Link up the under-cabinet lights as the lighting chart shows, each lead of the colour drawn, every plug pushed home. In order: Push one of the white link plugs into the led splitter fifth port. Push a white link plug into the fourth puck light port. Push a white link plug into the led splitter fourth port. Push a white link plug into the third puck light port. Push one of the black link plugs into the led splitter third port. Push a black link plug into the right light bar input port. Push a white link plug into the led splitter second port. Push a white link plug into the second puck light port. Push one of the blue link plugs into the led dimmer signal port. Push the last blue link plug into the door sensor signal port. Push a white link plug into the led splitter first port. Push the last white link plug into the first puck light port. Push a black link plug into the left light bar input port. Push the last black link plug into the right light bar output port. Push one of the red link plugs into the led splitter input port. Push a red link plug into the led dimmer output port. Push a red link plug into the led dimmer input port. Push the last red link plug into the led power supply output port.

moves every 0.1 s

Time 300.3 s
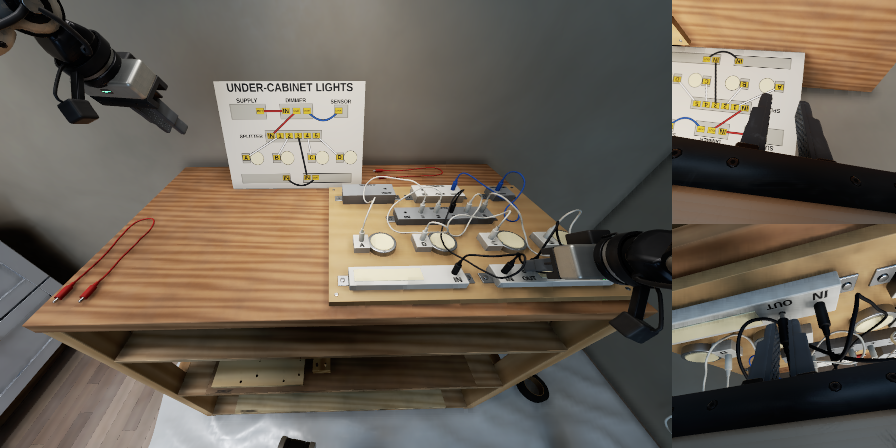C541 R595586316498581558400500497011e631531222 L421539365514582556403500523025e383519275 E508541

R500509499
R500511498
R500512498
R500513498
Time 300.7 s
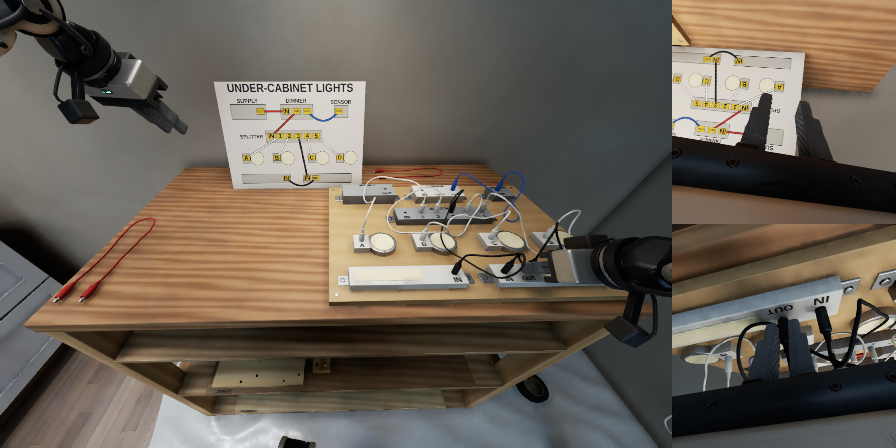C541 R595588317499580560400500497011e631532222 L421539365514582556403500523025e383519275 E508541

hold
hold
hold
R500504498
R500501499497500500515
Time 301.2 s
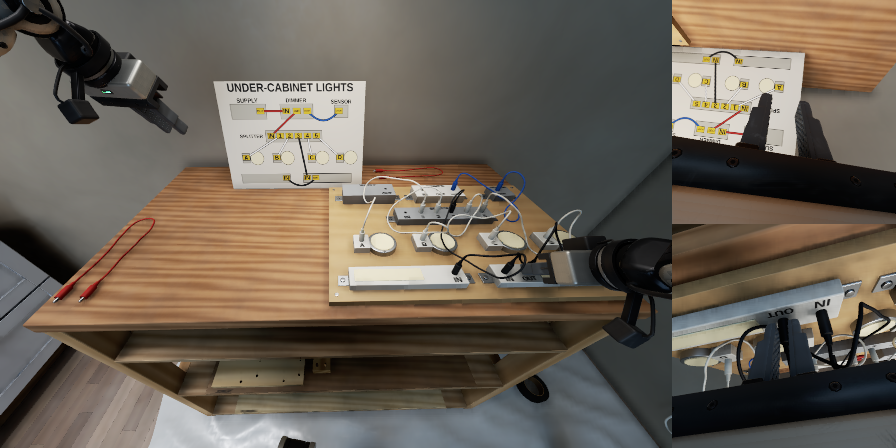C541 R595588316498581559400500497011e631532222 L421539365514582556403500523025e383519275 E508541

R500501499498500500500
R500499500
hold
hold
hold
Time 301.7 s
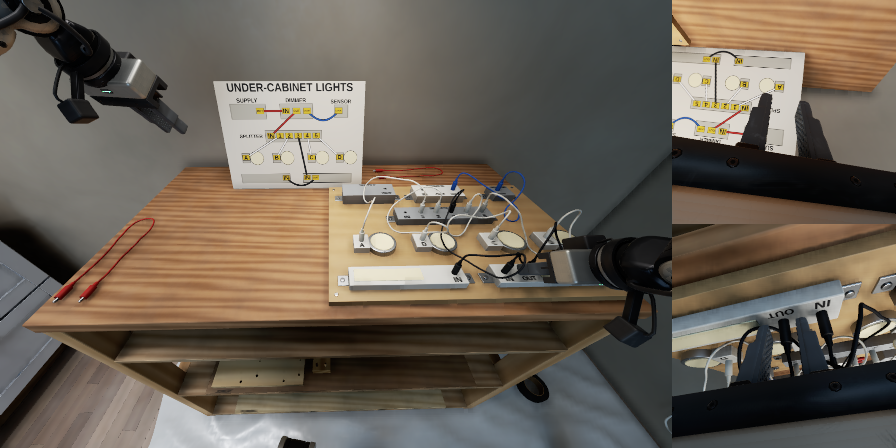C541 R595588316498581558400500498026e631532222 L421538365513582556403500523025e383519275 E508541

R500496498 L504498499501495500500
R500491495 L509497497501490500500
R500483490 L516496492501482500500
R501477487 L519496486501474500500
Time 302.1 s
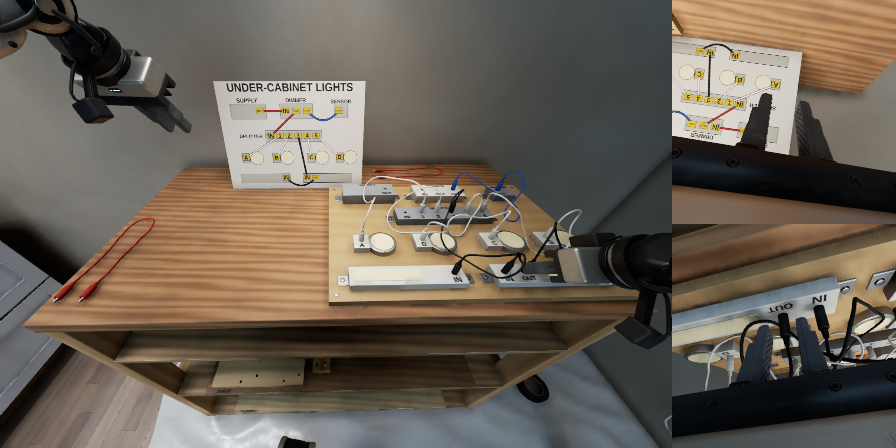C541 R595584314499581558400500498026e631532219 L425537364505581558400500509025e384518276 E508541

R501473485500501500500 L516500477501467501500
R501471484499503500500 L509505470502463501500e509489509
R502471486496508500500 L496510465502462500500e505490503
R503474488494515501500 L485515463502461500500e502495501
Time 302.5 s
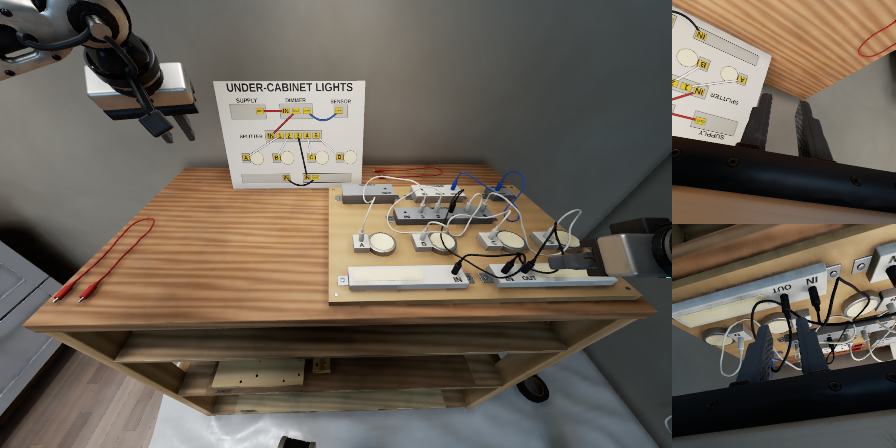C541 R595572308502583556400500503026e630532214 L428539352474580555409500458025e387514279 E508541

R504477492491523502500 L476519464501461501500
R505479495489529502500 L471521466501462501500
R506481499488533504500e498479539 L467522468501462501500e498499496
R507481500488535506500e495477537 L465523468500461502500e498494494
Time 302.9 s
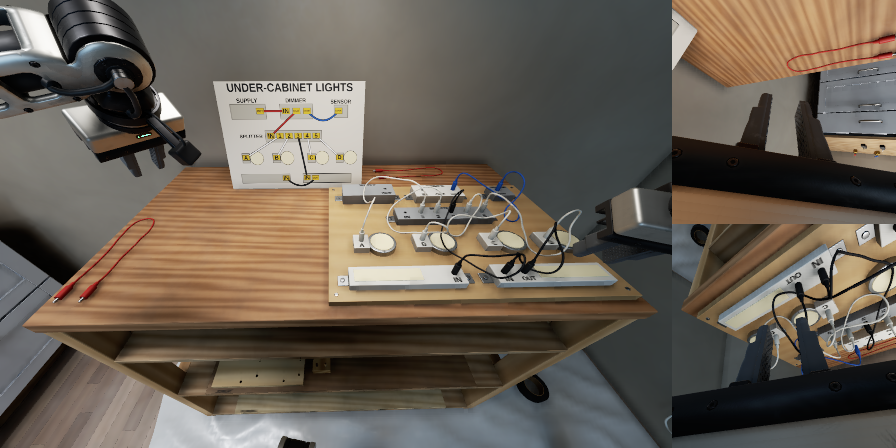C541 R598563305517590539409499542026e631526226 L417547337447578535445501416025e386514278 E508541

R508482501488535507500 L465522470500461502500e499489493
R507483503489534508500 L466522472500461502500e500487493
R506483505491534509500 L466523473499462502500e500488493
R506484506493535511500 L466524474499462502500e499494495
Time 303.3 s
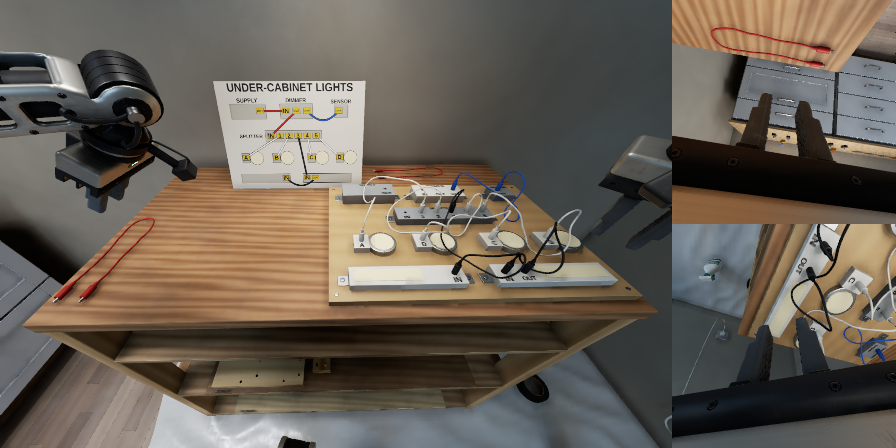C541 R601555306520597514442500581026e628518239 L402557325434576500499500400025e386510275 E508541

R506484508495535512500 L467524476500462502500e498499496
R506485510496534512500 L468524478499462502500e497505498
R506486511497534512500 L468525481499462501500e497509500
R506486512499534513500 L468526483499462501500e497511501
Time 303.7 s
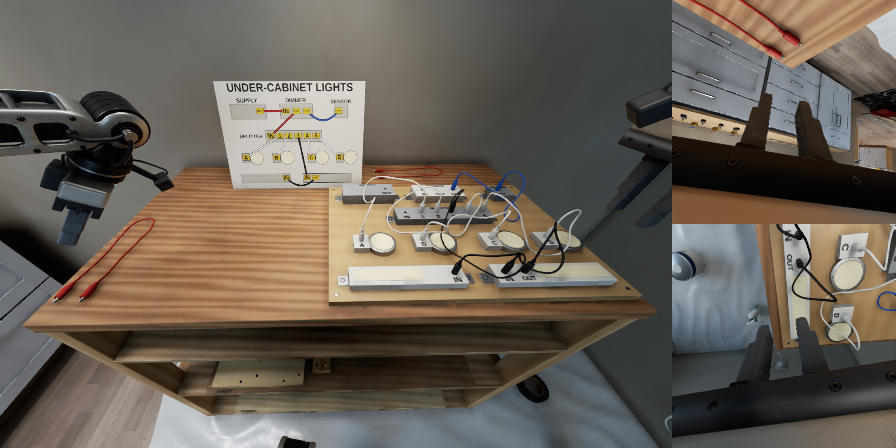C541 R603549310505600501490500599026e625515245 L388567315443574464553499415025e384511274 E508541

R507487514501534513500 L469526485499462502500e497515503
R507487515502534513500 L470526488498463502500e498519506
R507488517504534512500 L472528492498464501500e500521508
R508489518506535511500 L474528494499466501500e502522511
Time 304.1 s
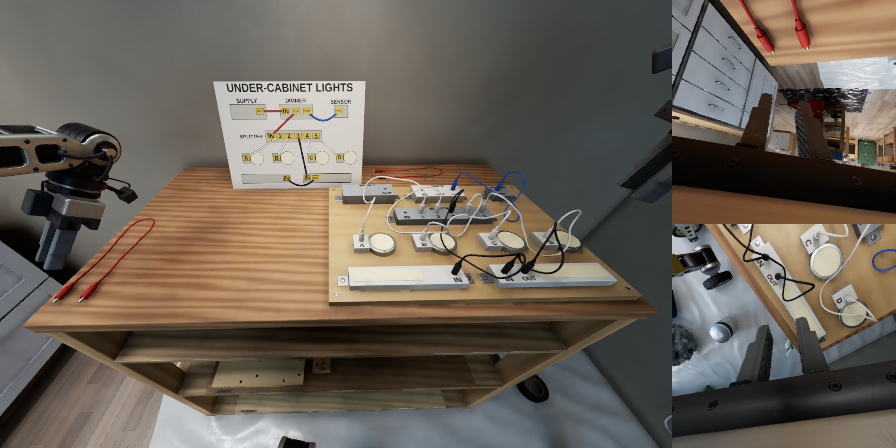C541 R606543316486599506540500592026e624514246 L375579310470571436590499457025e384519276 E508541

R509489518508535511500 L479527496499473501500e503523511
R510490519509534510500 L485524498499481501500
R511491520510534509500 L491519500500489500500
R512492521511534508500 L496512501501496500500
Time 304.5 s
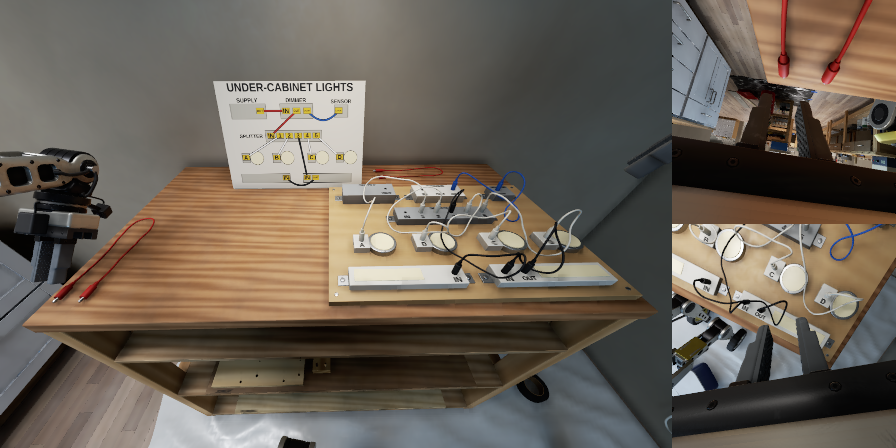C541 R610538324480594527580500560026e626515243 L368589309491570429599499487025e386526281 E508541

R513494520512534506500 L499506500
R513497519512534504500 L500502500500500500500
R512500518512532503500
R511503515510527502500
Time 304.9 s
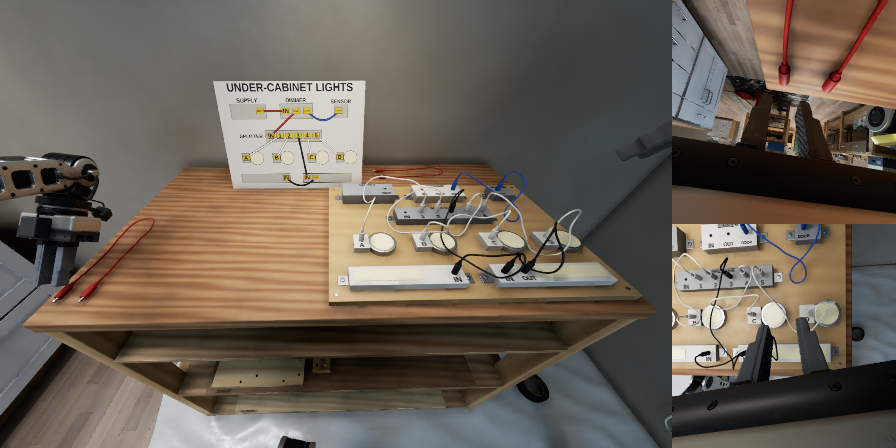C541 R616537333493586550599500515026e627517239 L368591309492570429599499488025e386527282 E508541

R508505509507520501500
R505504505505512500500
R502502503503506500500
hold
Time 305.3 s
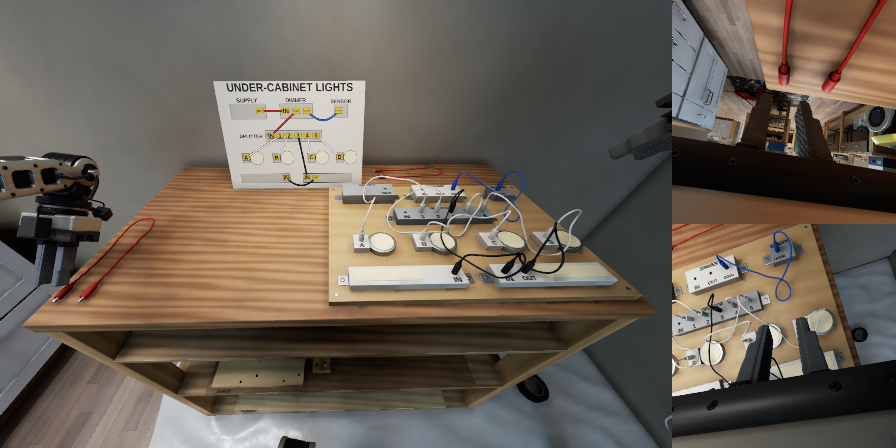C541 R618538336503582558600500494026e628519237 L368591309492570429599499488025e386527282 E508541

hold
hold
L499504501500496500500
L498509502499492501500
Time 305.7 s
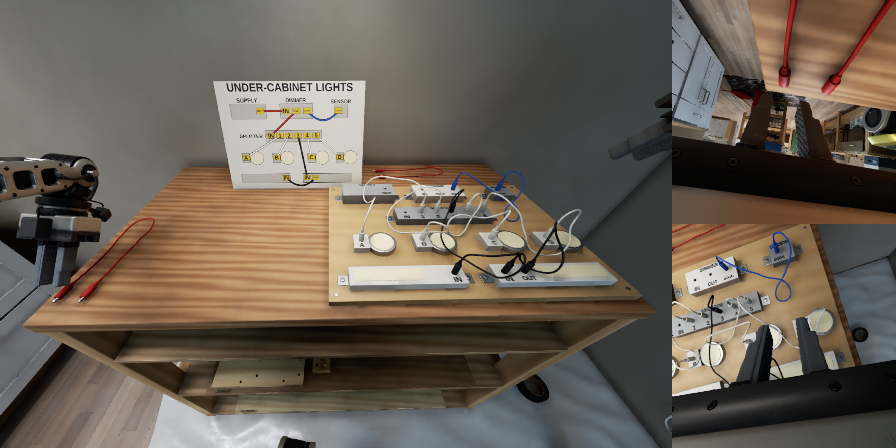C541 R618538336503582558600500494026e628519238 L367592309494570429600500492025e386527282 E508541

L497513502499491501500
L497515502500491500500
L499512501500494500500
L500508500
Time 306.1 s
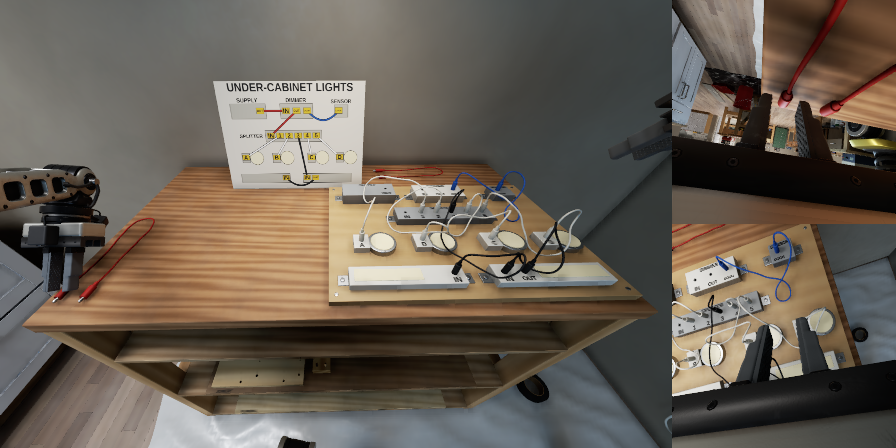C541 R618538336503582558600500494026e628519237 L367597310502569428600500502025e390532286 E508541

L500504501
hold
hold
hold
L500500499500500500474
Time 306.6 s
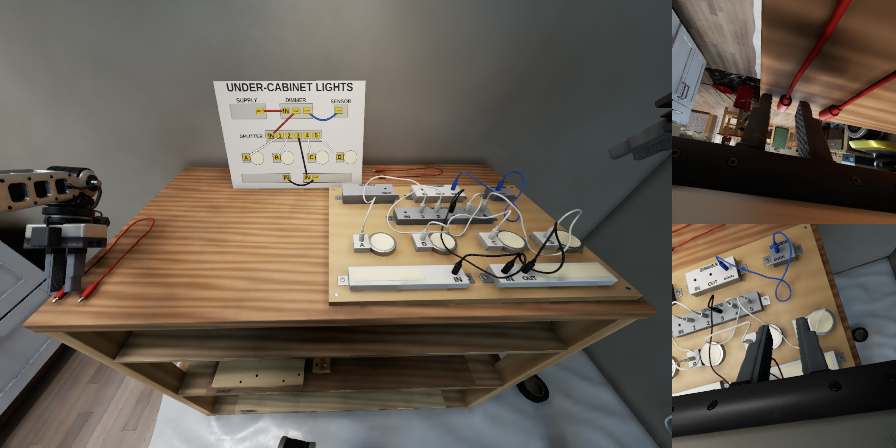C541 R618538336503582558600500494026e628519237 L367598310501569428600500502025e390533287 E508541

hold
hold
hold
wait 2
L500496501
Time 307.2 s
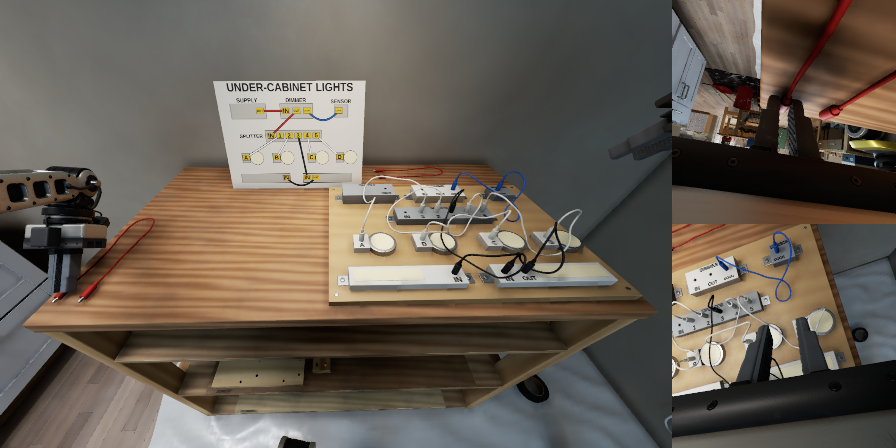C541 R618538336503582558600500494026e628519237 L367598310501569428600500502011e390533287 E508541

L499490502502502500500
L498484502506505500500
L496481501511509499500
L495480499517515498500
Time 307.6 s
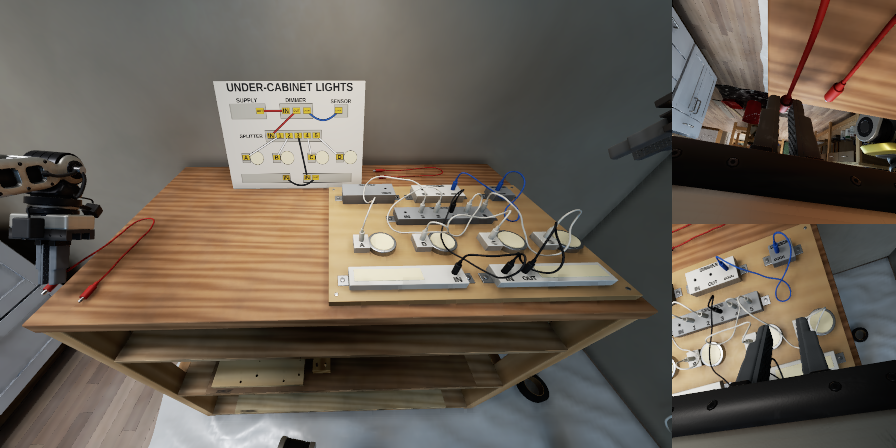C541 R618538336503582558600500494026e628519237 L365591310495577437600500492011e385527280 E508541

L495479499523519497500
L496478500527521494500
L498478500527523491500
L501477500526523489500
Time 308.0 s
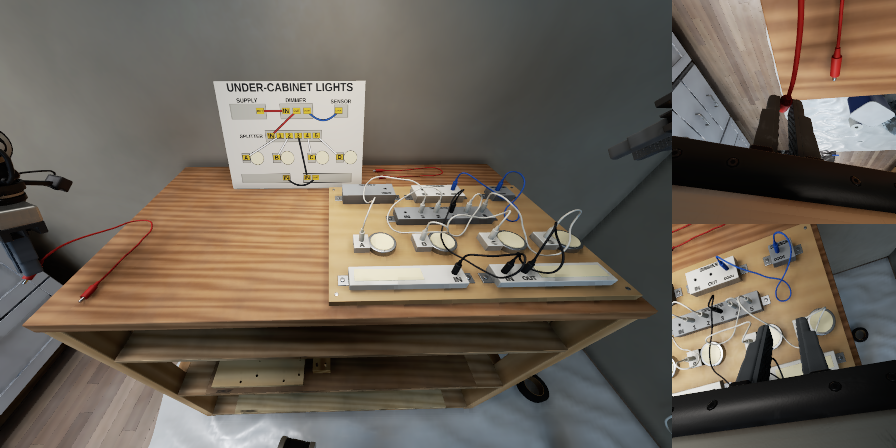C541 R618538336503582558600500494026e628519237 L364581310489596475592500460011e374531255 E508541

L505475500525523488500
L509472500524523485500
L514471500522523483500e500514474
L520469500521523481500e500504478
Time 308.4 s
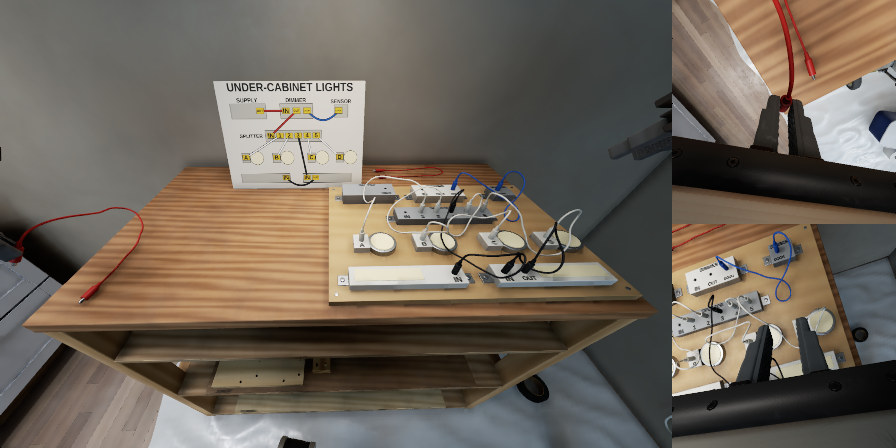C541 R618538336503582558600500494026e628519237 L369569310510599510573500432011e373542240 E508541

L526467500519523480500e500499484
L535465501517523478500
L544466503514523478500
L552468505511521480500
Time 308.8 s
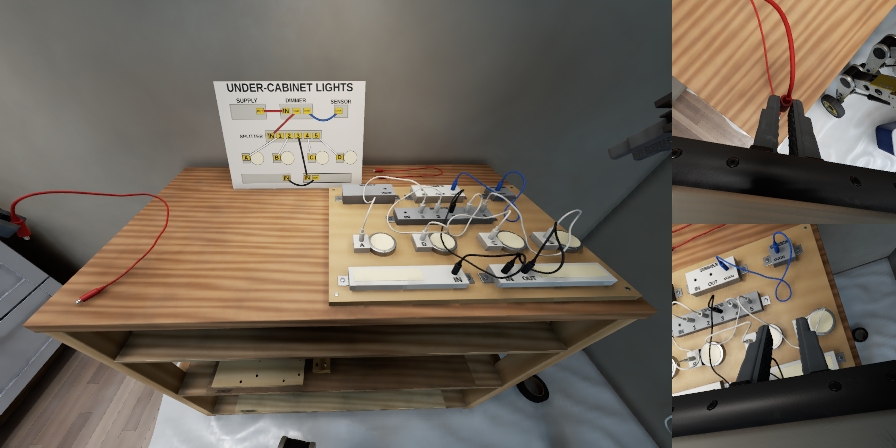C541 R618538336503582558600500494026e628519237 L385555311545586524546500411011e373543236 E508541

L558470506508518483500
L561475508505514487500e499494512
L563481509502511491500e499491516
Re500497499 L563486511501509495500e500489520
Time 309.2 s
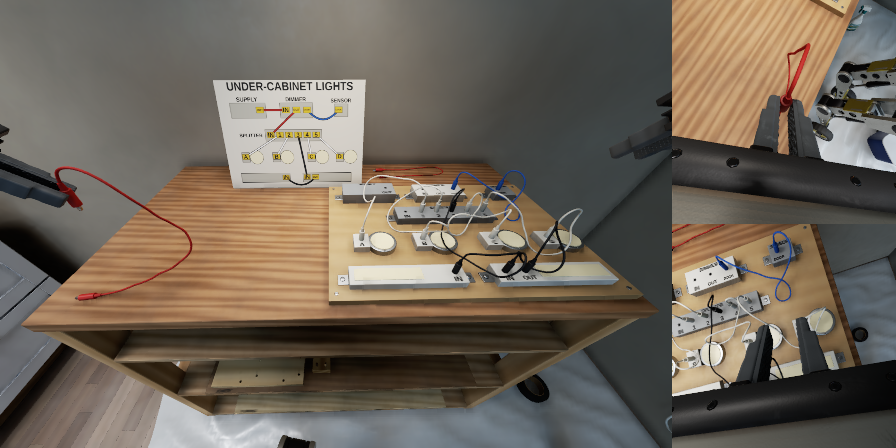C541 R618538336503582558600500494026e628518238 L411544314563576518527501404011e372539241 E508541

L563489513500508497500
L563492514500509499500
L563497514499510500500
L563499515500510500500
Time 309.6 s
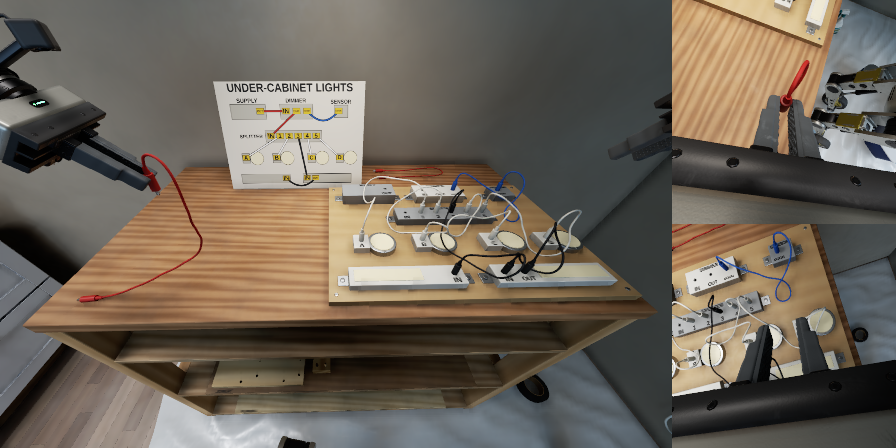C541 R618539336503582558600500494026e628518237 L438542320566575509513500401011e373530253 E508541

L563501516500509499500
L563503517500507499500
L562505518500505500500
L562507519e526476542
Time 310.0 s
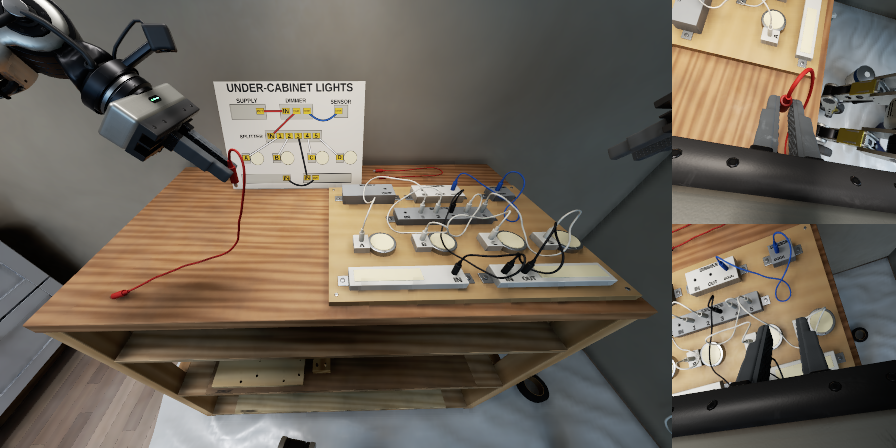C541 R618539336503582558600500494026e628518237 L464543327567574502502500400010e380520270 E508541

L561509520500501500500e531476541
L560510521
L560512521
L560514522e544485538
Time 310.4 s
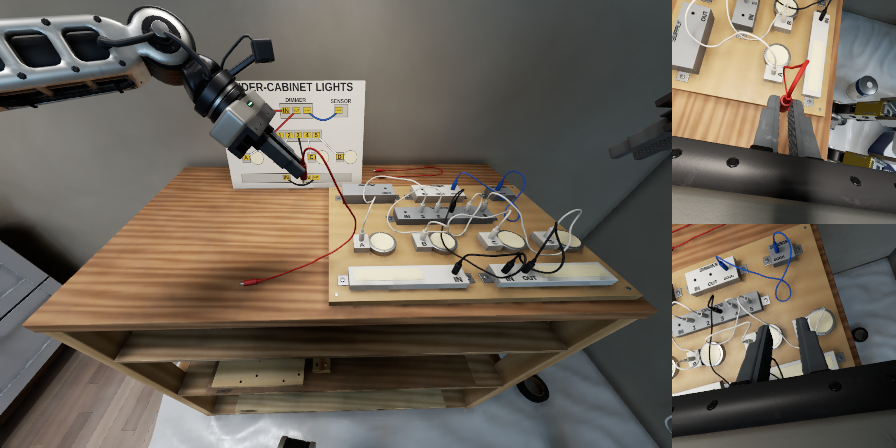C541 R618538336503582558600500494026e628518237 L490546335567574501501500400011e395511288 E508541

L559517523e547488535
L558519524
L557522525
L555524526500498500500
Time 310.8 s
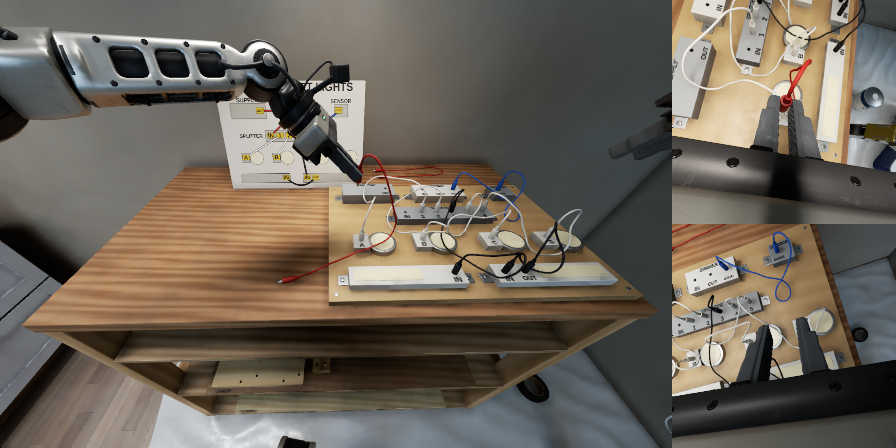C541 R618538336504582558600500494026e628518237 L515554345567574501501500400011e416509302 E508541

L554526526500496500500
L551530527501494500500
L548533529501492499500
L542536528501491499500
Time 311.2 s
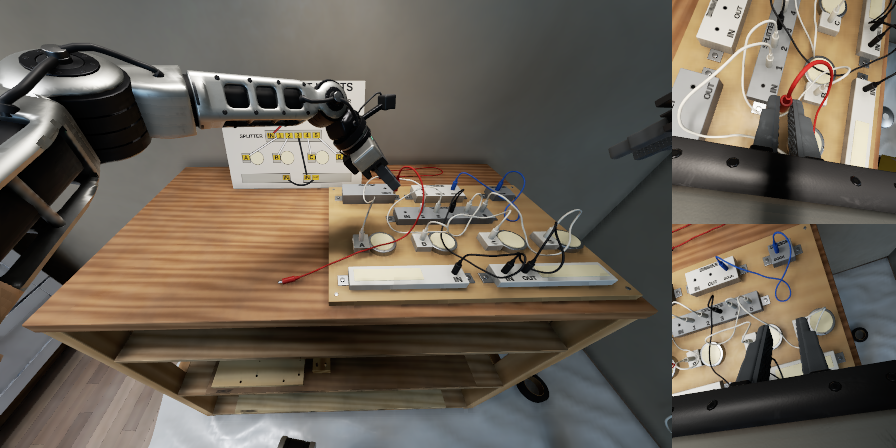C541 R618538336503582558600500494026e628518237 L536567357568573506510499400011e438515310 E508541

L536536525501490499500
L525534518501492499500
L515530512501494500500
L506522506
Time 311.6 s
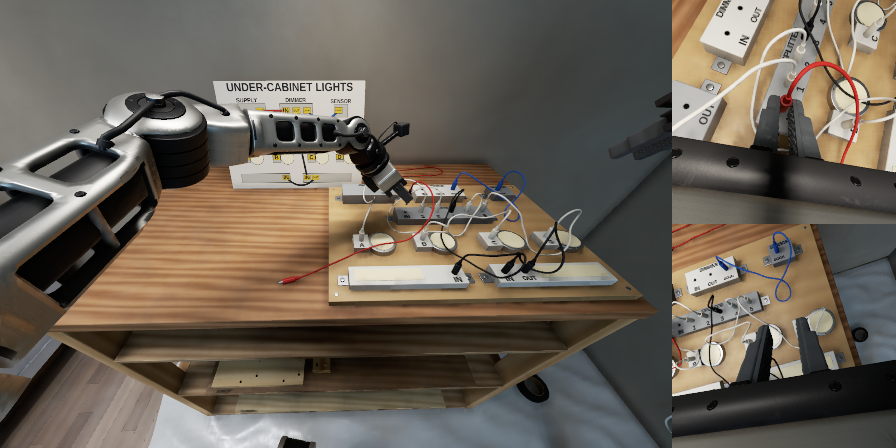C541 R618538336503582558600500494026e628518237 L546580363568573513519500402011e452524312 E508541

L501514502
L499507501
hold
hold
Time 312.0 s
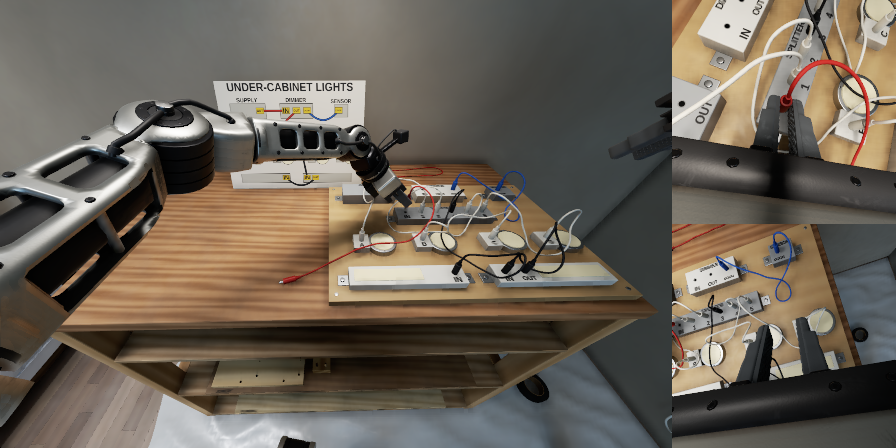C541 R618538336503582558600500494026e628518237 L546582363567573514520500402011e453526312 E508541

hold
hold
hold
hold
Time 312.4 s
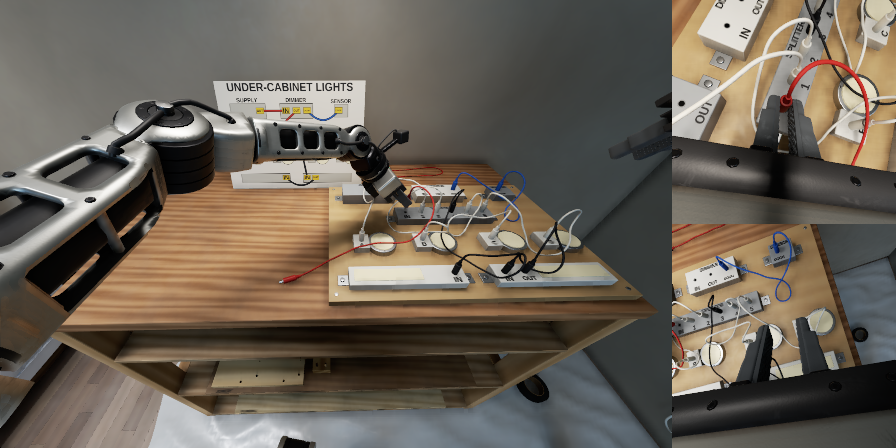C541 R618538336503582558600500494026e628518237 L546582363567573514520500402011e453526312 E508541

hold
hold
hold
hold
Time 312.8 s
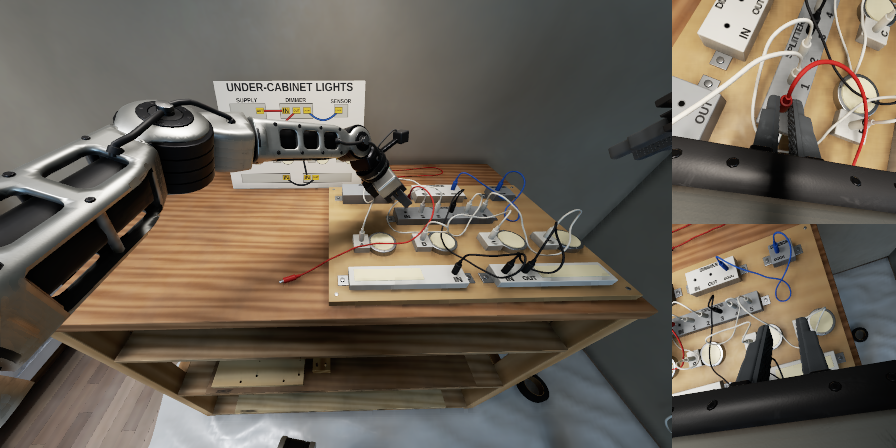C541 R618538336503582558600500494026e628518237 L546582363567573514520500402011e453526312 E508541

hold
hold
hold
hold
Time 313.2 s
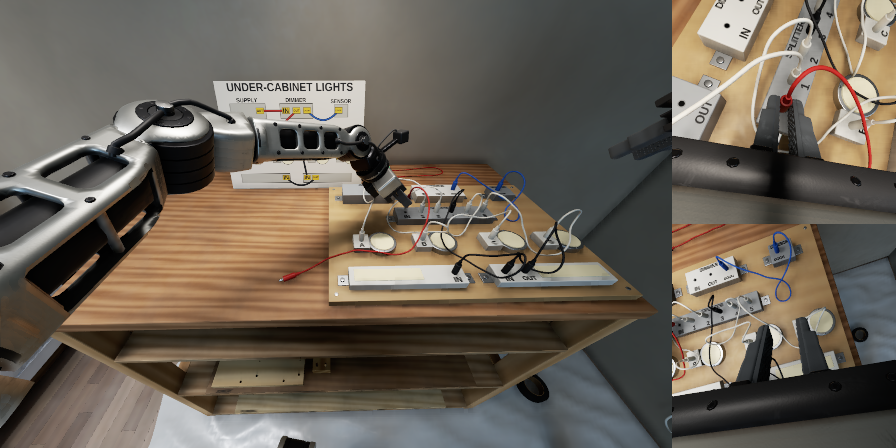C541 R618538336503582558600500494026e628518237 L546582363567573514520500402011e453526312 E508541

hold
hold
hold
hold
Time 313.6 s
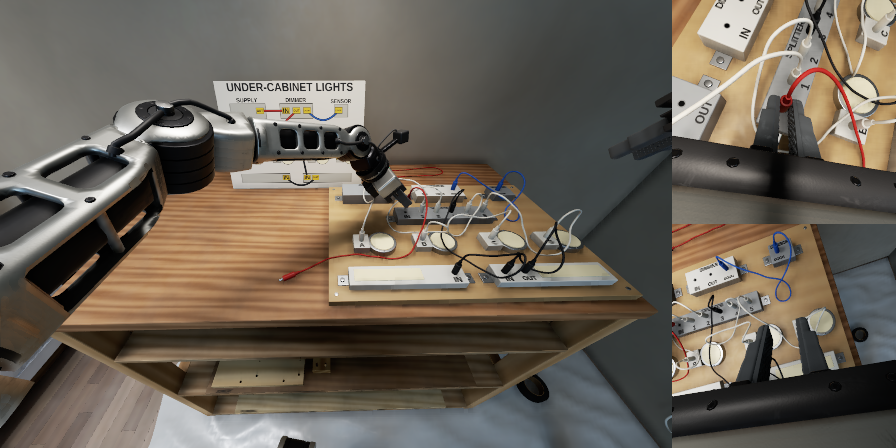C541 R618538336503582558600500494026e628518237 L546582363567573514520500402011e453526312 E508541

hold
L501501500500500499500
L501503500500500498500
L500505500500500497500
L500506500
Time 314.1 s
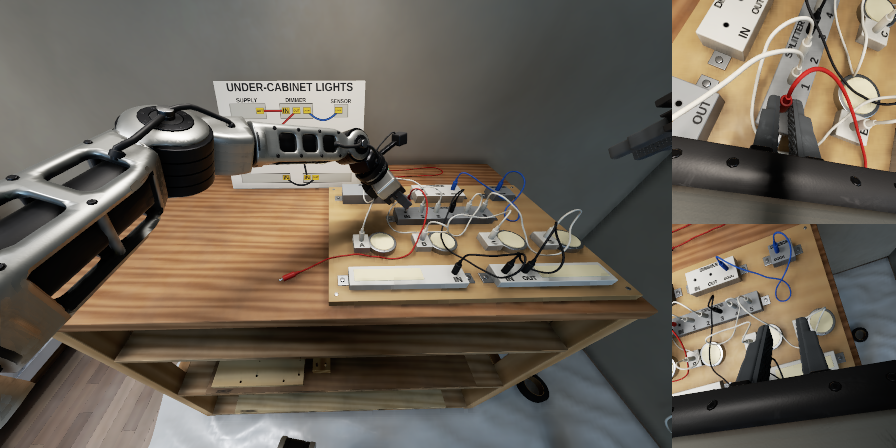C541 R618538336503582558600500494026e628518237 L546584363569571514520500402011e453528312 E508541

L501507500
L501508499
L500511499
L499514499500500500500
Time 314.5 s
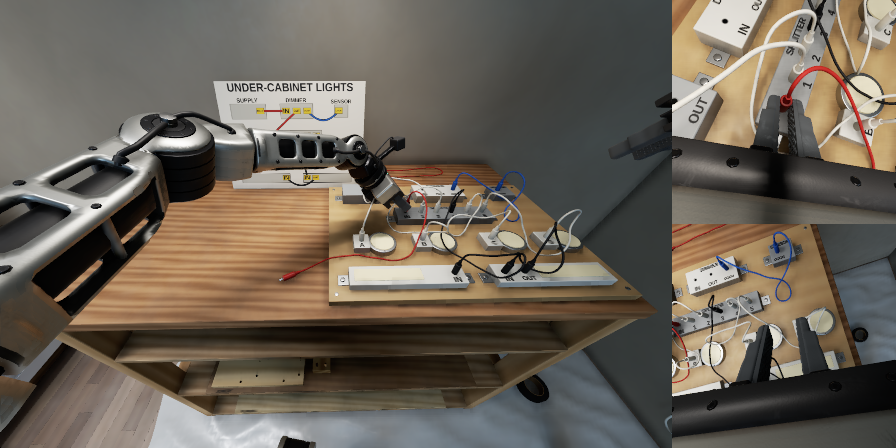C541 R618538336503582558600500494026e628518237 L546586364570570514520500402011e452530313 E508541

L499515499
L499516498
L499515498
hold
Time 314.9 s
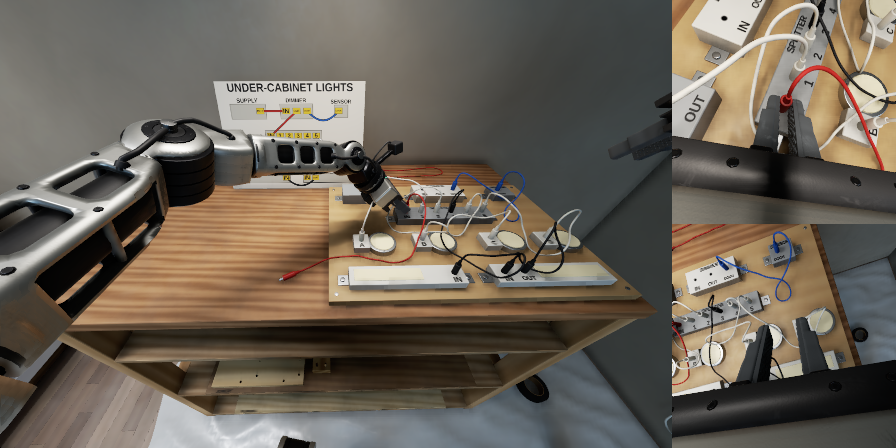C541 R618538336503582558600500494026e628518238 L546587364571568515520501402011e452531313 E508541

hold
L499507499
L500502499499500503515
L500501499
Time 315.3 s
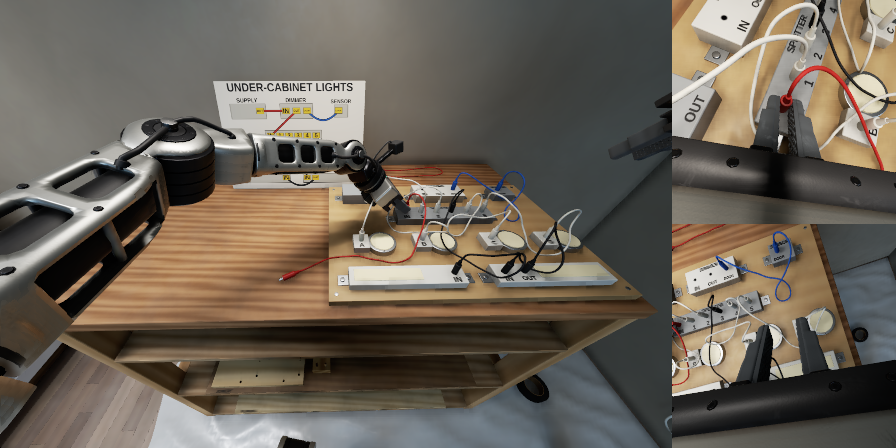C541 R618538336503582558600500494026e628518237 L546587363571569515520500402012e452531313 E508541

hold
hold
hold
hold
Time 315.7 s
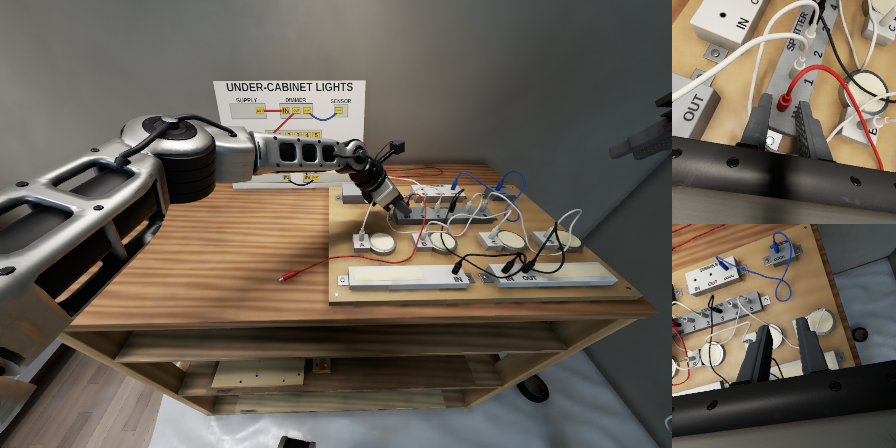C541 R618538336503582558600500494026e628518237 L546587363570570515520500402026e452530312 E508541

R492499499500497499500 L497496500
R482497499500493499500 L494491499
R466495499501486500500 L490483498
R452497498501480500500 L486478497500501500500
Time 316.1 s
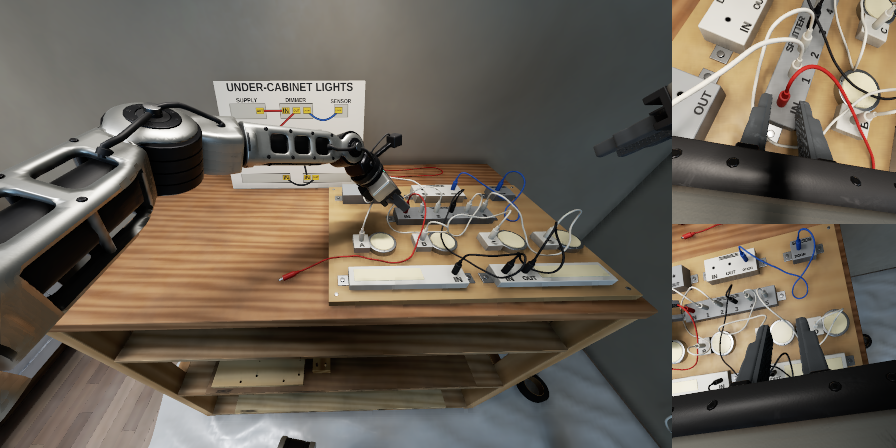C541 R607537335495581558600500509026e628518238 L543582363570570515520500402026e449527312 E508541

R440501497502476500500 L482472496499503502500
R434505497502474501500e497496509 L477467496499507505500
R432508496502474501500 L470464495499513509500
R431510495502473501500 L462463494499519513500
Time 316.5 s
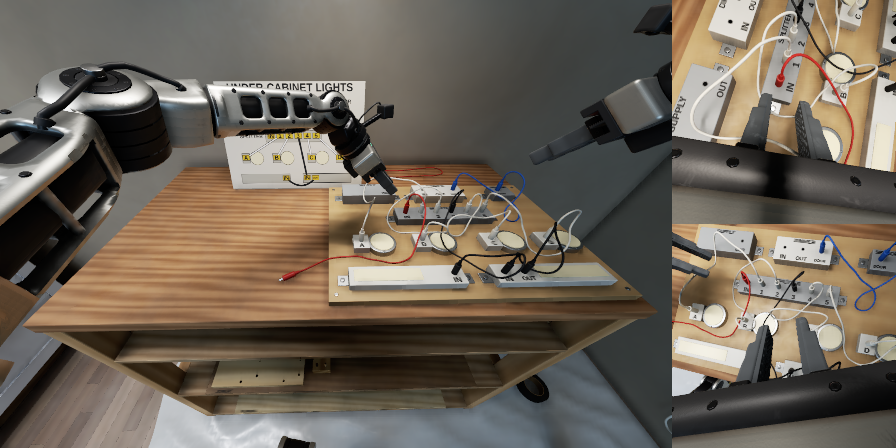C541 R579539334474580555589499545026e627517242 L531568361564577504506501400026e443519311 E508541

R432513495501473501500 L453465495500525518500
R433514495501473502500 L446468496502529520500
R433516495501473502500e488499528 L441471497504530521500
R433516494501473502500e485499531 L437475498506530521500
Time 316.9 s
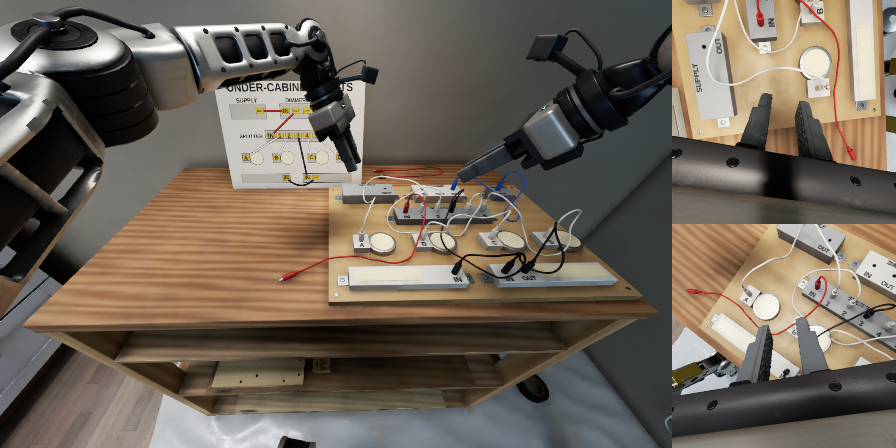C541 R550546331453578541565499576026e622517253 L508555359537592488466501406026e443510309 E508541

R434517494501473502500e481502535 L435478500508531520500
R436519494501474502500 L434480502510531519500
R437521494501474502500 L433482503513530518500
R437523493501473502500 L433483503515530516500
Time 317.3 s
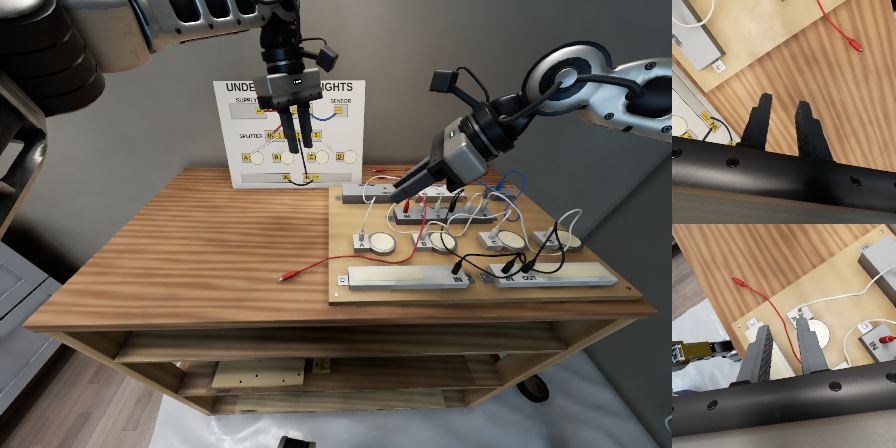C541 R523554329439577520530500595026e613519269 L480546360507600494428501430026e437502306 E508541

R438525493501473502500 L433484505516530514500
R440527492500474502500 L435485506517530513500
R443531492500474503500e456522534 L436486506518530510500
R447535493500474503500 L437487506520530508500
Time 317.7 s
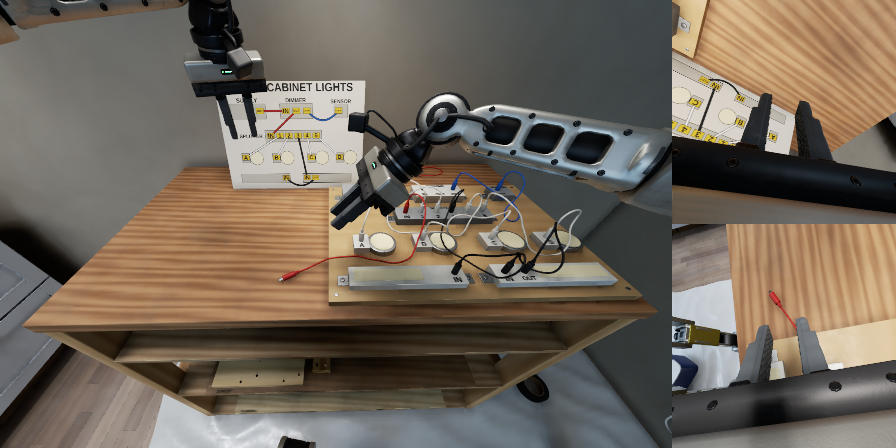C541 R497567325433574494491500600026e595528285 L452540362493598521405500469026e415498296 E508541

R454541493500474502500 L438489506521529505500e440509462
R461544494500476502500 L441492506520529503500
R473542495500480501500 L447497505518527501500
R484537497500486501500 L455501505516523500500
